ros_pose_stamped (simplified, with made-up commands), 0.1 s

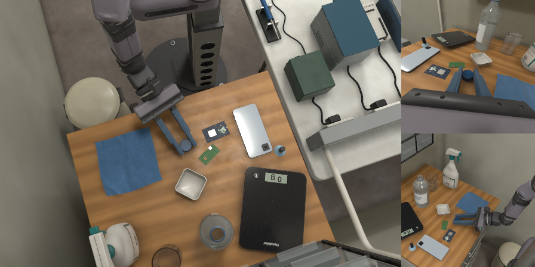R 51 531 25, -37 82 -43, 91 41 0, 32. Camera 47 695 987, -4 -20 -98, -98 18 1
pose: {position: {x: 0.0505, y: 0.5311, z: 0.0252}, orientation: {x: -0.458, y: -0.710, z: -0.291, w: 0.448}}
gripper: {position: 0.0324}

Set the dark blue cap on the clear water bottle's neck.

pose: {position: {x: 0.0537, y: 0.5408, z: 0.0646}, orientation: {x: -0.455, y: -0.712, z: -0.288, w: 0.452}}
gripper: {position: 0.0226}
